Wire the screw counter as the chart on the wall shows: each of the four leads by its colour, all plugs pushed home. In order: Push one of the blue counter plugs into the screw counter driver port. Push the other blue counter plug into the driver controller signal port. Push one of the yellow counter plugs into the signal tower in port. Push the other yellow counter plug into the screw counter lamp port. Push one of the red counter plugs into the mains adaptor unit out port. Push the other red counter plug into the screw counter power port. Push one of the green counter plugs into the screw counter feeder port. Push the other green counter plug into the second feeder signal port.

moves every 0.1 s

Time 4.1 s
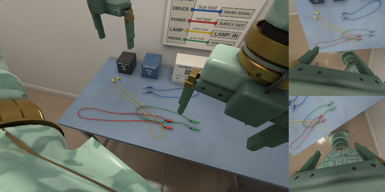C550 R531550275500600501583501445110e598503248 L477544343501600500584500445110e409510325 E534550

hold
B501500503
B503501512
R500500500 L500500500 B506502523
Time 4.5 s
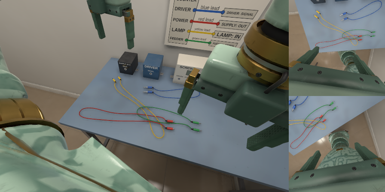C550 R531550275500600501583501445110e598503247 L477544343501600500584500445110e410510326 E534550

B509503535
B511504547
B513505557
B516506565
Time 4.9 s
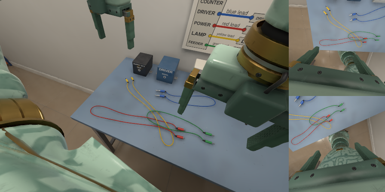C550 R531550275500600501583501445110e598503245 L477544343501600500584500445110e412510326 E534550

B518506572
B519507577
B519508581
B519508581
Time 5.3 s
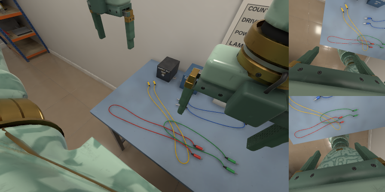C550 R531550275500600501583501445110e598503243 L477544343501600500584500445110e412510326 E534550

B520507581
B519507578
B518507574
R499499499 B516506567
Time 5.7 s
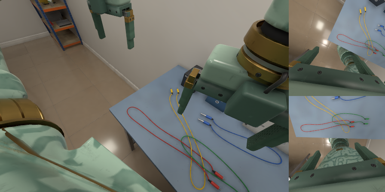C550 R531550275500600501583501445110e598503244 L477544343501600500584499445110e412510326 E534550

B514505559
B512504550
B510503539
L500499499 B507502527
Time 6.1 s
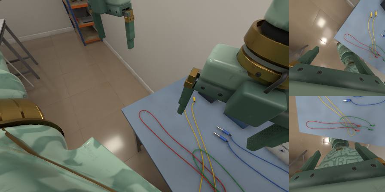C550 R531550275500600501583500445110e598503246 L477544343501600500584499445110e410510325 E534550

B504502515
hold
hold
hold
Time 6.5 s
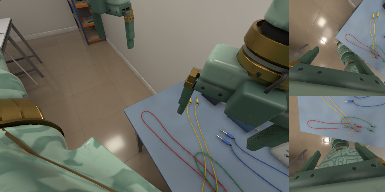C550 R531550275500600501583501445110e598503248 L477544343501600500584499445110e409511325 E534550

hold
hold
hold
E493500
E472498
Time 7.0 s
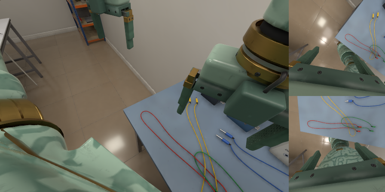C550 R531550275500600501584501446110e598503249 L475544342501600500584499446110e408510324 E533550

E441496
E407494
E378492
E358491
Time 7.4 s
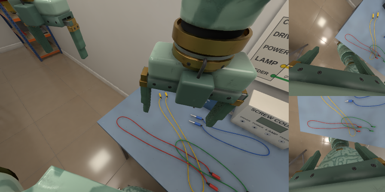C549 R512550283499600501598501481110e584503284 L436545325501600500598499481110e380511283 E511549

E350490
E356490
E374492
E403494
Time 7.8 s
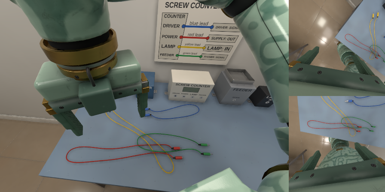C547 R481551280499600500592501538110e540504321 L394546273500600501592499539110e371512207 E477547

E439496
hold
hold
hold
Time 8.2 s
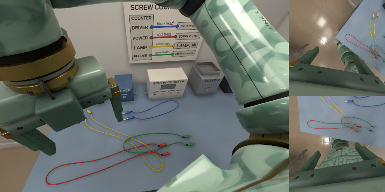C546 R473551277499600500585501552110e526504326 L389546256500600501585499553110e376512187 E469546

hold
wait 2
R501509508501497501460
R502520517503493502460
R503533529505490503460
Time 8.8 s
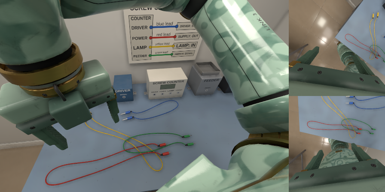C546 R473555280498600502583501556074e527506328 L389546256500600501585499553110e377512187 E469546

R504541536506487504460
R504546540506485505466
R504547541506484506500
R504547541506485506500
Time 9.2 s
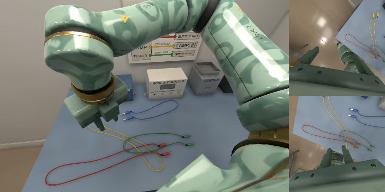C546 R475574296490599509570500572032e538516334 L389546256500600501585499553110e376512187 E469546

R504547541505485507500
R504547540505485507500
R504546540505485507500
R503545539505485507500
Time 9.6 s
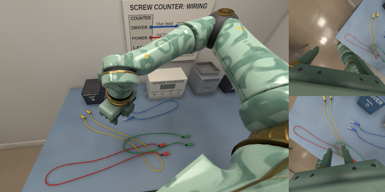C546 R476593313479597512553501585032e551528338 L389546256500600501585499553110e376512187 E469546

R503544538504486507500
R503542537504486507500
R503542537503487507500
R503540536503487507500
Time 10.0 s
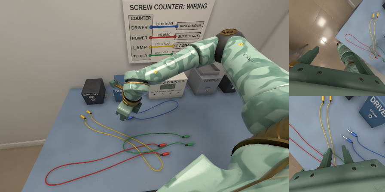C546 R477611328468594511534500594032e562539338 L389546256500600501585499553110e376512187 E469546

R503538533503488507500
R502529526502491506500
R501520519501494505500
R501510510501497503500
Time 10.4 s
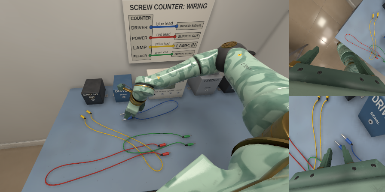C546 R478624339459591508521500598032e567547337 L389546256500600501585499553110e376512187 E469546

R501503504
R500500501
R500500500500500500500
hold
R500499500
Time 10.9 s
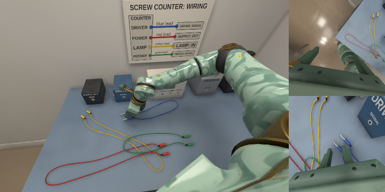C546 R478625341459591508520500598032e567547337 L389546256500600501585499553110e376512187 E469546

R500501500
R502509503
R504518505e497504500
R504523505e496506500
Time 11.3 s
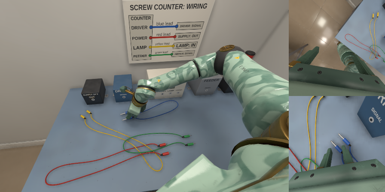C546 R479630342459591508520500598032e567549337 L389546256500600501585500553110e376512187 E469546

R503522504e495507500
R502518502
R501513500
R501507500
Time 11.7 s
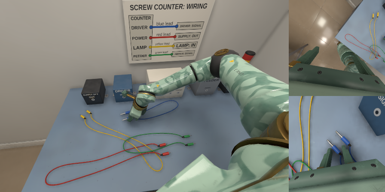C546 R480637343459591508520500598032e565552337 L389546256500600501585500553110e376512187 E469546

hold
R500500500
R500499500500501500469
hold
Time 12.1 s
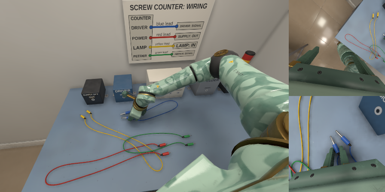C546 R480638343459591509521500598013e565552337 L389546256500600501585499553110e376512187 E469546

R500499500500500500500
hold
hold
hold
R500488499
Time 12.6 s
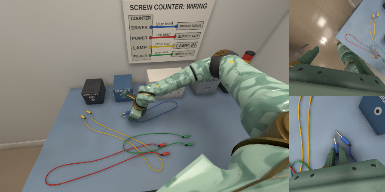C546 R480637343459591509520500598013e565552337 L389546256500600501585499553110e376512187 E469546

R501476500500501500500
R506463502500504500500
R514459505500509500500
R526465510500518500500
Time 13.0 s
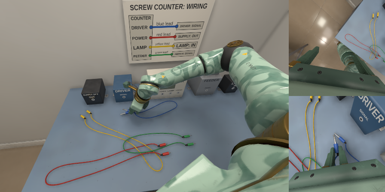C546 R483622345459590513529500596013e570545337 L389546256500600501585499553110e376512187 E469546

R537477514500527499500
R542486517500531499500
R544491518500532500500
R544495517500532500500
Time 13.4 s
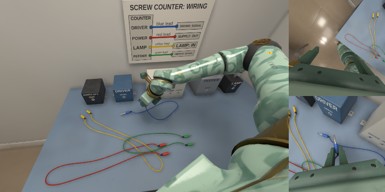C546 R501617351468590528567500574013e584542332 L389546256500600501585499553110e376512187 E469546

R544499517500532499500
R543502517500531499500
R541505516500530499500
R539509515500529500500
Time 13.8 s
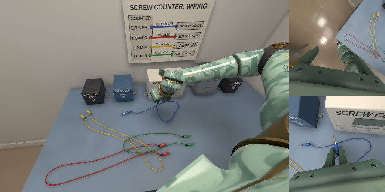C546 R518618358483591539592500539013e593543327 L389546256500600501585499553110e376512187 E469546

R536511513500526500500
R529510510500520499500
R519508507500514499500
R510504504
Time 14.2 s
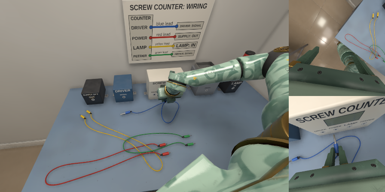C546 R528622362494591542599500513013e596544325 L389546256500600501585499553110e376512187 E469546

R503501501501502500500
hold
R500500499500500500500
hold
hold
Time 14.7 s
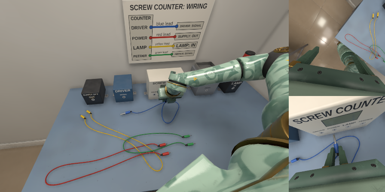C546 R529622362495591542599500513013e597545325 L389546256500600501585499553110e376512187 E469546

R491503500
R481507500
R475510501
R474510502500501500500
